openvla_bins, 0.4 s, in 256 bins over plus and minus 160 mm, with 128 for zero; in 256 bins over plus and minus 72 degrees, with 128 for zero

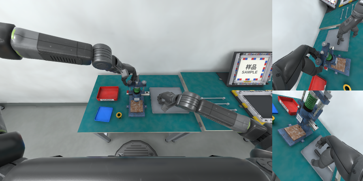R 174 92 599, 0 61 79, -35 -74 57, 50, tips 15 14 124, 23 79 125, 6 79 125, -10 40 66, -21 39 59. L -39 -49 523, 0 62 79, -71 55 -44, 30, tips 15 -25 124, 24 -69 126, 6 -69 125, -10 -41 65, -22 -40 58. Base. Head 0 52. Camera 1443, 0 -61 -79

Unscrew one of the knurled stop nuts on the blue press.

128 128 128 128 128 128 134 128 128 128 128 128 128 128 128 128 128 128 128 128 128 128 129 128 128 129 160 169 79 128 128 128 128 128 128 128 128 128 128 129 128 128 129 129 128 128 128 128 128
